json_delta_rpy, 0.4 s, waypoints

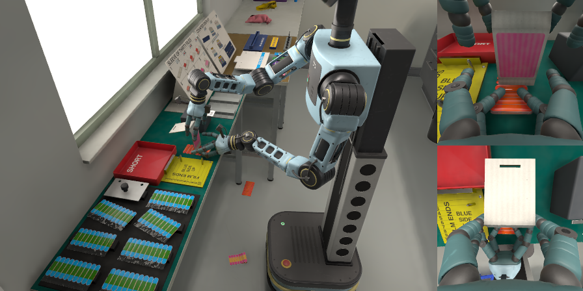R 548 -44 907, 14 -2 -99, -20 -98 0, 61, tips 20 -39 132, 19 38 131, -19 57 132, -19 -60 132. L 528 -26 829, 93 -20 -30, -21 -98 0, 112, tips 19 66 131, 19 -66 131, -19 -16 131, -19 20 130. Base. Camera 335 1083 1675, 9 -79 -60, -100 -8 -3

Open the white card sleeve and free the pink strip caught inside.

{"right": {"position": {"x": -19.6, "y": 4.3, "z": 3.0}, "rotation": {"roll": 0.0, "pitch": 0.3, "yaw": 0.0}, "grip": 0.41, "thumb": {"thumb_x": 0.0, "thumb_y": 2.3, "thumb_z": 0.0}, "index": {"index_x": 0.0, "index_y": -3.3, "index_z": 0.1}, "middle": {"middle_x": 0.0, "middle_y": 0.1, "middle_z": 0.0}, "ring": {"ring_x": 0.0, "ring_y": -0.7, "ring_z": -0.2}}, "left": {"position": {"x": 0.4, "y": -1.0, "z": -6.6}, "rotation": {"roll": 0.0, "pitch": 0.5, "yaw": 0.0}, "thumb": {"thumb_x": 0.0, "thumb_y": -0.3, "thumb_z": 0.4}, "index": {"index_x": 0.0, "index_y": 1.0, "index_z": 0.2}, "middle": {"middle_x": 0.0, "middle_y": 2.1, "middle_z": -0.1}, "ring": {"ring_x": 0.0, "ring_y": 5.9, "ring_z": 1.7}}, "base": {"forward": 0.0, "left": -0.2, "turn_left": 0.0}}
